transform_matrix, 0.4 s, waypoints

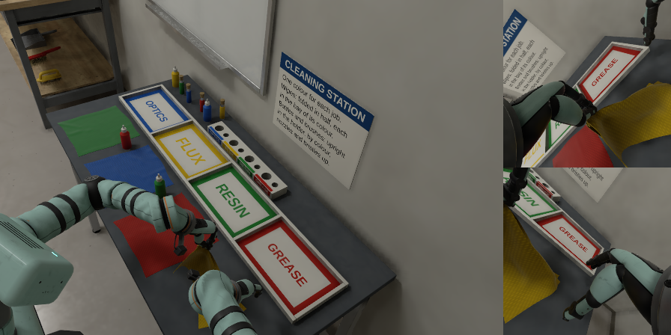R 531 -77 140, -1 11 -99, 100 -4 -1, 81, tips 11 -11 103, 18 86 105, 3 89 106. L 544 96 160, 0 0 -100, -100 7 0, 0, tips 16 -42 101, 19 -45 106, 6 -40 102. Base. Camera 209 -465 1066, 47 56 -68, 80 -59 7
right matrix: 0.042 0.999 -0.009 0.531 0.993 -0.041 0.107 -0.077 0.107 -0.014 -0.994 0.140; gripper: 0.081; thumb: 0.011 -0.011 0.103; index: 0.018 0.086 0.105; middle: 0.003 0.089 0.106
left matrix: -0.067 -0.998 0.002 0.544 -0.998 0.067 -0.002 0.096 0.001 -0.003 -1.000 0.160; gripper: 0.000; thumb: 0.016 -0.042 0.101; index: 0.019 -0.045 0.106; middle: 0.006 -0.040 0.102
base: 0.000 0.000 0.000

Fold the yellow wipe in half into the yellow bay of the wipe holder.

right matrix: 0.009 1.000 -0.010 0.539 0.975 -0.007 0.220 -0.067 0.220 -0.011 -0.975 0.121; thumb: 0.011 -0.011 0.102; index: 0.018 0.089 0.104; middle: 0.004 0.090 0.106
left matrix: -0.065 -0.998 -0.001 0.544 -0.998 0.065 -0.005 0.096 0.006 0.001 -1.000 0.159; thumb: 0.018 -0.067 0.084; index: 0.015 -0.017 0.090; middle: 0.004 -0.034 0.099
